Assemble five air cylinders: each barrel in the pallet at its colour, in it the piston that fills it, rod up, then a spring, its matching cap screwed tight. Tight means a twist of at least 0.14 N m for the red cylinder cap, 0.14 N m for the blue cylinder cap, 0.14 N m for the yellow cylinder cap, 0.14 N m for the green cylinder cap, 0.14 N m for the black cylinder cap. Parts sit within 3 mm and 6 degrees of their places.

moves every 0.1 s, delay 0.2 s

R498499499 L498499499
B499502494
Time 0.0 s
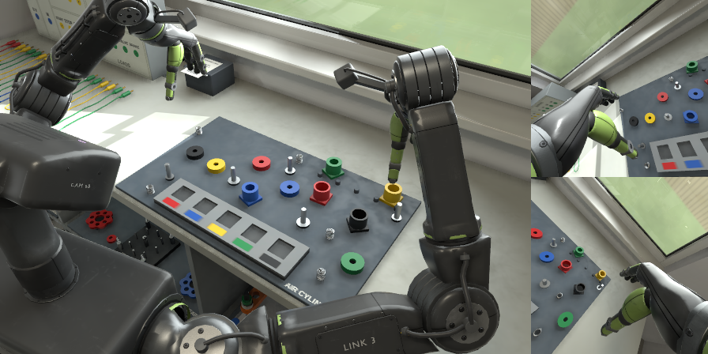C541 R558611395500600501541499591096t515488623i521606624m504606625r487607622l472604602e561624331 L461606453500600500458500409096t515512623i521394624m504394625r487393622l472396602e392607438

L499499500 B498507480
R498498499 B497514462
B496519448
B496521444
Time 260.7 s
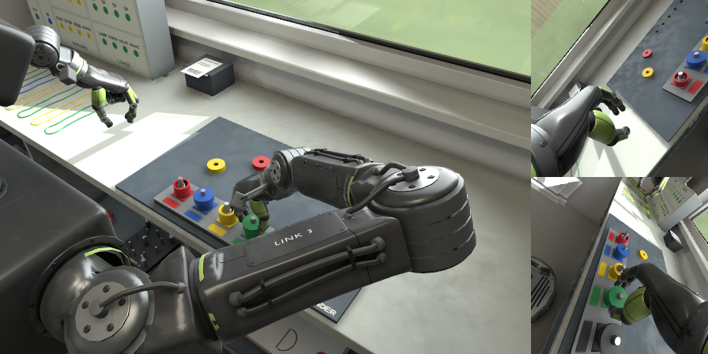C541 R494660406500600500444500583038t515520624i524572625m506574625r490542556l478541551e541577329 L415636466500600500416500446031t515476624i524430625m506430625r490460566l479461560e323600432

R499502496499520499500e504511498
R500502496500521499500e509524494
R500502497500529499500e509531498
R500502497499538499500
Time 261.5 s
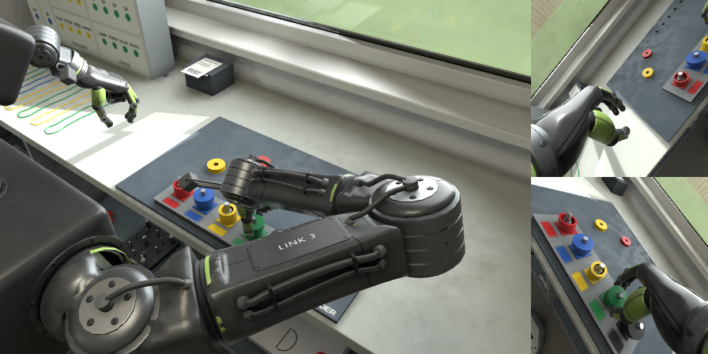C541 R494660406499600500532500595038t516521624i524573626m506574625r490543556l478542550e542587335 L416636466500600500416500446031t515476624i524430625m506430625r490460566l479461560e323601432

R500501498499532499500e486504533
R500501498499528500500
R499501499499524499500
R499501498499520499500
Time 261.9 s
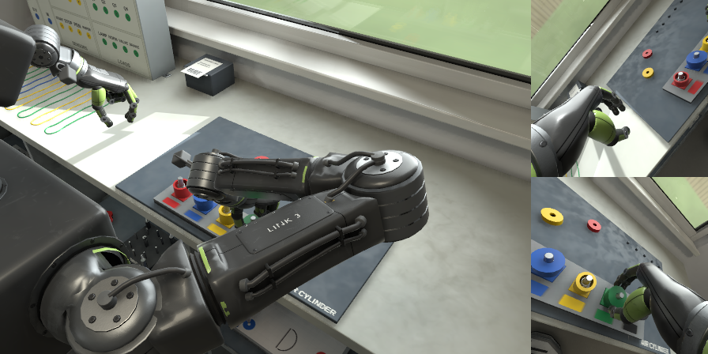C541 R494661407499600501573500568038t514521624i525573626m507575625r490543556l478542550e537589348 L416636466500600500416500446031t515476624i524430625m506430625r490460566l479461560e323600432

R500501498500516500500e490502515
R500501498500513500500t507516496m499488497
R500501498499509499500
R500501498499505500500t510517496i498491498m498488497
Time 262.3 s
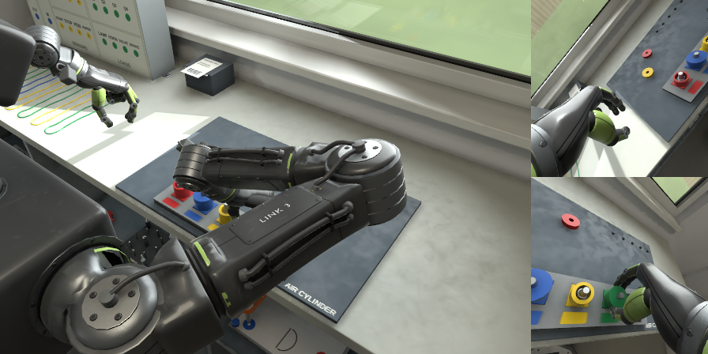C541 R494661407500600501588500548038t511520624i525572626m507575625r490543556l478542550e533590354 L416636466500600500416500446031t515476624i524430625m506430625r490460566l479461560e323601432

hold
hold
R500500496t506514498i498494499m499490498 Lt500504500i500497500m500497501
Rt502506499i499497499m500496499 Lt500514500i500486500m500486501
R500499497t500499500i500501500m500501500 Lm500487500
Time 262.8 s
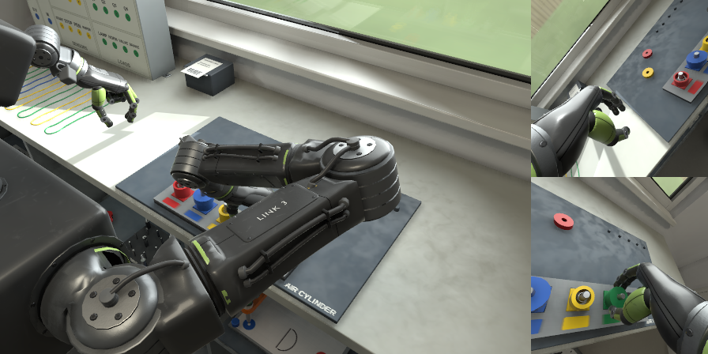C541 R494661407500600501589500545037t514520624i524571625m506575626r490543556l478542550e532590355 L416636466500600500416500446031t515476624i524430625m506430625r490460566l479461560e323601432

R500498497t500497500i500503500m500503500 L501499498
R500494497t500495500i500504500m500504500 L505499498
R500489497t500490500i500512500m500509499r500498504l500499503 L511499498500502500500
R501479498500499500500t500492500i499511500m500506499 L520499499500505500500e515502515
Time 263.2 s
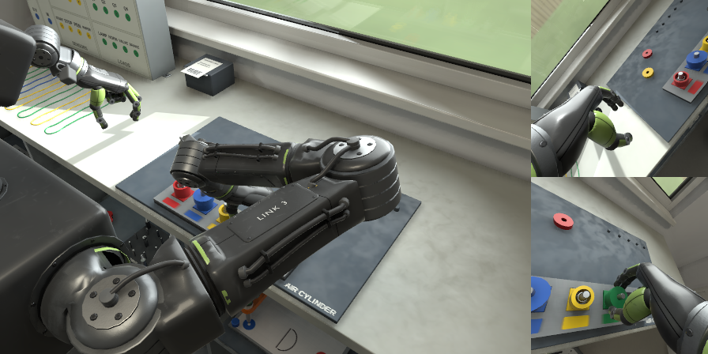C541 R494660407500600500590500545042t514518624i525574625m506578626r490543556l478542550e532590355 L416636466500600500416500446057t515489624i524417625m506417625r490460566l479461560e324601433

R504470497500496500500t501495500i499507500r500498507l501498506 L529499499500508500500e521502520
R513466491500492500500i499501500r500500504l500499503 L537500499501511500500e530504524
R522466484500488500500i500499500m500499500r500500504 L543501498501514500500e534506525
R529472478500486500500r500500502l500500502 L544502497500516500500
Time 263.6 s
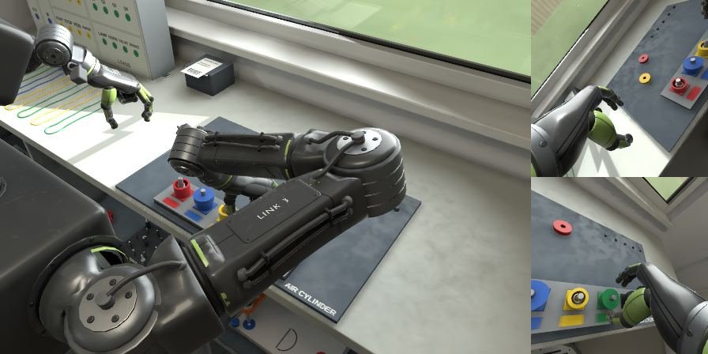C541 R495650406500600500587500548059t515510624i524584625m506584625r490541561l478540555e535583349 L426636466500600500411499454058t515490624i524416625m506417625r490460566l479461560e333602441

R532479475500485500500r500500502 L543504497500516499500
R533486474500484500500r500500502 L541509498500517499500
R533490474500483500500l501500502 L540511498500517499500
R533492474500483500500r500499501 L538515499501517500500
